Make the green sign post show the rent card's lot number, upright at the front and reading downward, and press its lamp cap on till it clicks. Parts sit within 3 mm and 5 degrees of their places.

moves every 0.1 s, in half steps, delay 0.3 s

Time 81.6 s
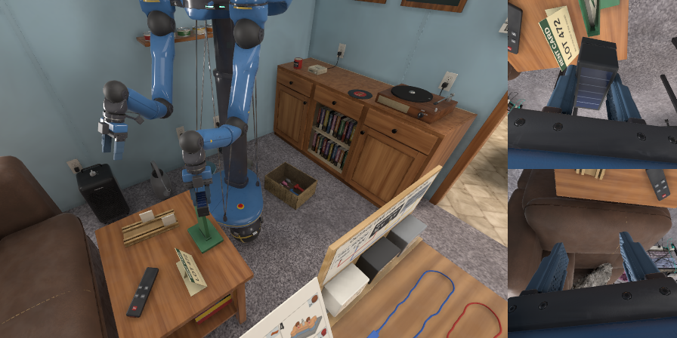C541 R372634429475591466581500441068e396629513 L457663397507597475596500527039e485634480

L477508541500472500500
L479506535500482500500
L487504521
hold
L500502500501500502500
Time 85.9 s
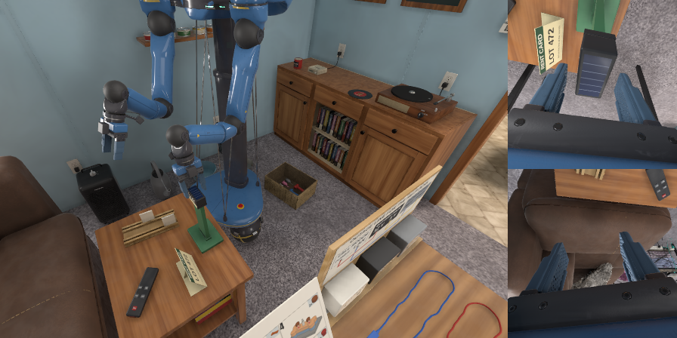C541 R372634429475591466581500441068e396629513 L449664411515597478580501560062e483635485

L497432495480500509500
L497444495484500509500
L500470496490500506500
L502492499
hold
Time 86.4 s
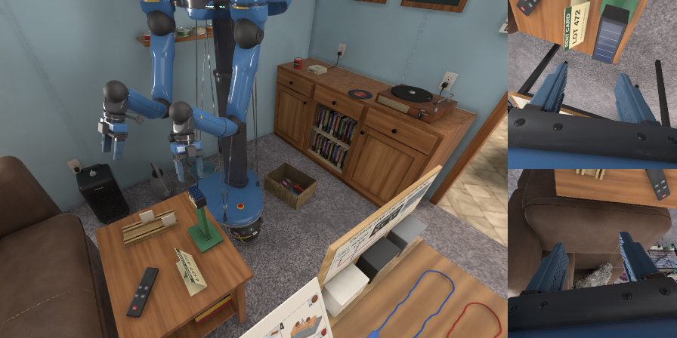C541 R372634429475591466581500441068e396629513 L448644410506592461579519558062e483636487

hold
hold
hold
hold
hold
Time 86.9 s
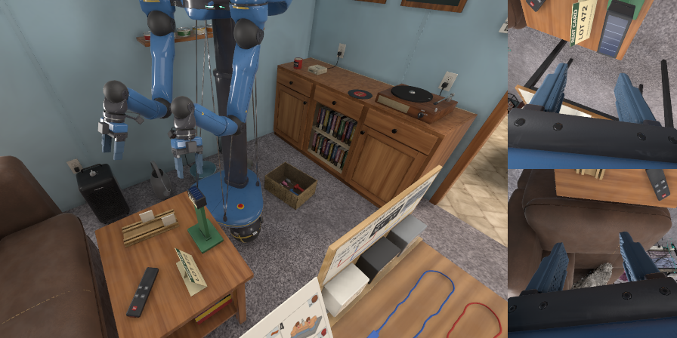C541 R372634429475591466581500441068e396629513 L448641409505591458579523557062e483636487

hold
hold
hold
hold
hold
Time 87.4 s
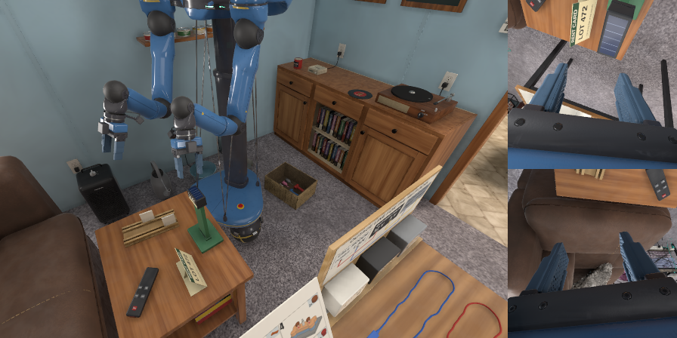C541 R372634429475591466581500441068e396629513 L448641409505591458579523557062e483636487

done
